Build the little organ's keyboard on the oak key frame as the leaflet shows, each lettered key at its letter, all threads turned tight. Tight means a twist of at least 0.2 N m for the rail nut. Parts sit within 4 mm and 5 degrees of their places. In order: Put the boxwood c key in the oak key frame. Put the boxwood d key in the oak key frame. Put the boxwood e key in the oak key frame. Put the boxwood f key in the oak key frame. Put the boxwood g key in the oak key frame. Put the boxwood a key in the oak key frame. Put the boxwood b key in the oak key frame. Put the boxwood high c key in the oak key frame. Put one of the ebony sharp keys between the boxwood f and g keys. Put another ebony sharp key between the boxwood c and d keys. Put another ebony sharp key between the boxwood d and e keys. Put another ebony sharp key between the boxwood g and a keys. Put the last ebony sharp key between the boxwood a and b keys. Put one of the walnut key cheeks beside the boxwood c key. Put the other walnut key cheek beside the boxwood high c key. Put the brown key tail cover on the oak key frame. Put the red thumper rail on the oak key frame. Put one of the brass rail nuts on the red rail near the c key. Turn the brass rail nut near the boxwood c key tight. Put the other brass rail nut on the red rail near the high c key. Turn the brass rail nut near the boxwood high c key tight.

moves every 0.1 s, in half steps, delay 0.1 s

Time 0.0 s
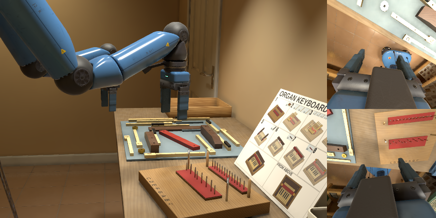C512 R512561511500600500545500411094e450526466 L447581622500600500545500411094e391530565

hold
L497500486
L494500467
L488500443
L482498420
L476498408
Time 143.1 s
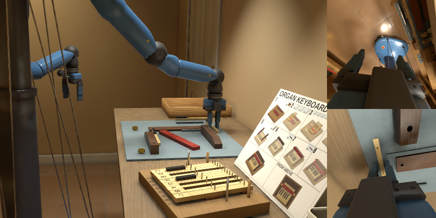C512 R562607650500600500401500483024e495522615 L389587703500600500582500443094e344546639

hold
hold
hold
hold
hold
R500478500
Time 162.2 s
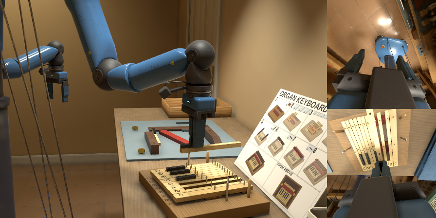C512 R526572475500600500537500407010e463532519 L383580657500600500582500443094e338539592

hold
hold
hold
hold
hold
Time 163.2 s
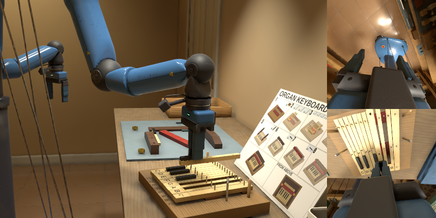C512 R526582474500600500537500407010e462533520 L383580656500600500582500443094e338539592

R500528500
R500516500
R499510502
hold
hold
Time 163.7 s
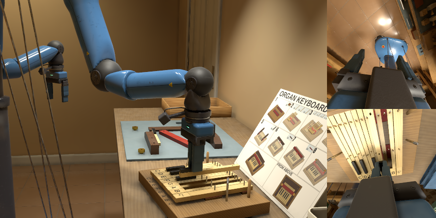C512 R526589474500600500537500407010e461533520 L383580656500600500582500443094e338539592

hold
R500500500
hold
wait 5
R501498498
hold
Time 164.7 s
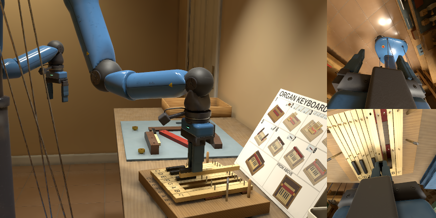C512 R526589474500600500537500407010e461533520 L383580656500600500582500443094e338539592

R498500499
hold
hold
R502502501
R502506501
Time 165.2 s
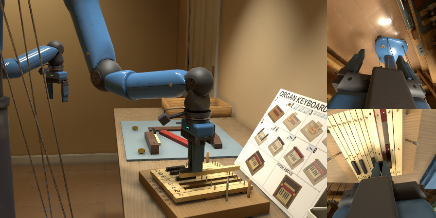C512 R526589474500600500537500407010e461533520 L383580656500600500582500443094e338539592

R500506500
R500506500
R500506500
R500508500
R500510500
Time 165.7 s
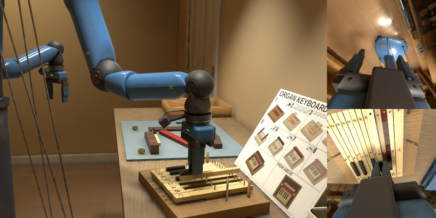C512 R527591474500600500537500407010e461533520 L383580656500600500582500443094e338539592

R500510500
R500510500
R500508500
R500508500
R500510500
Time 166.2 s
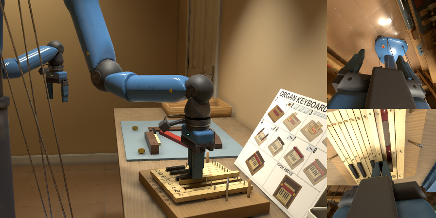C512 R527593474500600500537500407010e461533520 L383580656500600500582500443094e338539592

R500510500
R500510500
R500508500
R500508500
hold
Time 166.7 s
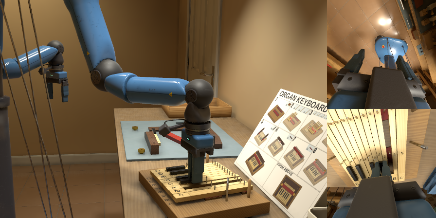C512 R527596474500600500537500407010e461533520 L383580656500600500582500443094e338539592

hold
R498502499500500500510
R498502499500500500507
hold
R500500500
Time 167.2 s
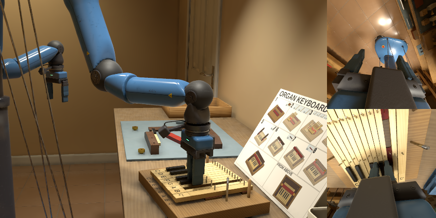C512 R526597474500600500537500407020e461533520 L383580656500600500582500443094e338539592

hold
hold
hold
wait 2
R500480500
R499462502500500500505
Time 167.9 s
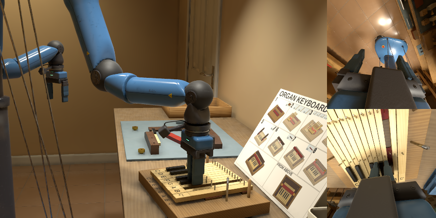C512 R527597474500600500537500407017e461533520 L383580656500600500582500443094e338539592

R498452511
R495450525500502500500
R488460557500508500500
R482472590502516501500
R477484611502524501500
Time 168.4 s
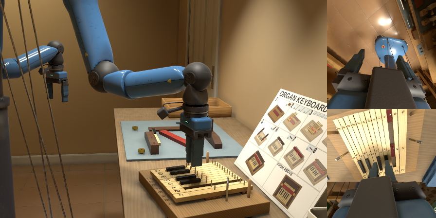C512 R525585480501600500534499406022e458535524 L383580656500600500582500443094e338539592

R474492618500532500500
R473498620500538500500
R475500621502542501500
R475502621502544501500
R473502620503546499500
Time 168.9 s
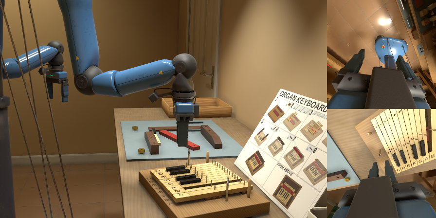C512 R518583512500600499504499400022e443539537 L383580656500600500582500443094e338539592

R473502620503550499500
R474502623503552499500
R474500623503552499500
R475500621502552501500
R475502621502552501500
